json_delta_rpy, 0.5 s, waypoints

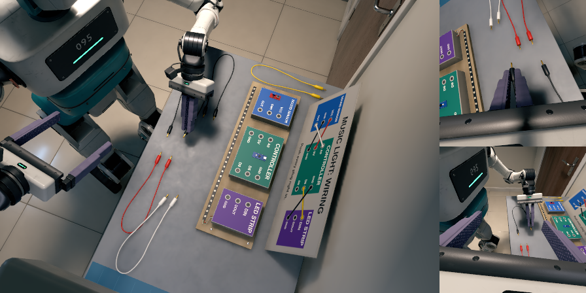R 315 -169 357, -15 86 -49, 99 16 -4, 128. L 391 75 74, 29 -53 -80, -96 -15 -25, 10. Camera 732 -214 1071, -21 28 -94, 78 63 2

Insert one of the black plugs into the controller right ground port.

{"right": {"position": {"x": 0.0, "y": -0.1, "z": -0.2}}, "left": {"position": {"x": 66.4, "y": 9.7, "z": 43.5}, "rotation": {"roll": 19.7, "pitch": -20.0, "yaw": -27.8}, "grip": 0.00}}
